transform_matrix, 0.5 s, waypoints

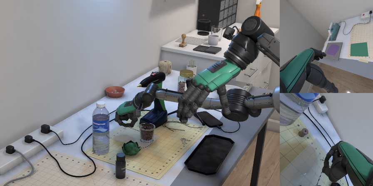R 510 -764 34, -12 -26 -96, 82 -57 5, 0, tips 18 41 107, 19 51 108, 7 45 63, -10 43 56, -22 42 51. L 493 -71 412, 0 0 -100, -100 0 0, 96, tips 15 12 123, 21 -106 124, 4 -106 125, -13 -107 122, -28 -104 102. Camera 896 776 831, -26 -89 -38, -96 26 3
right matrix: 0.560 0.819 -0.125 0.510 0.777 -0.572 -0.264 -0.764 -0.288 0.051 -0.956 0.034; gripper: 0.000; thumb: 0.018 0.041 0.107; index: 0.019 0.051 0.108; middle: 0.007 0.045 0.063; ring: -0.010 0.043 0.056; little: -0.022 0.042 0.051
left matrix: 0.001 -1.000 0.000 0.493 -1.000 -0.001 0.001 -0.071 -0.001 0.000 -1.000 0.412; gripper: 0.096; thumb: 0.015 0.012 0.123; index: 0.021 -0.106 0.124; middle: 0.004 -0.106 0.125; ring: -0.013 -0.107 0.122; little: -0.028 -0.104 0.102

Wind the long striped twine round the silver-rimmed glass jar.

right matrix: 0.577 0.805 -0.139 0.526 0.775 -0.593 -0.217 -0.705 -0.257 0.017 -0.966 0.011; thumb: 0.018 0.047 0.103; index: 0.020 0.046 0.104; middle: 0.007 0.044 0.064; little: -0.021 0.041 0.051
left matrix: 0.001 -1.000 0.000 0.492 -1.000 -0.001 0.000 -0.071 0.000 0.000 -1.000 0.412
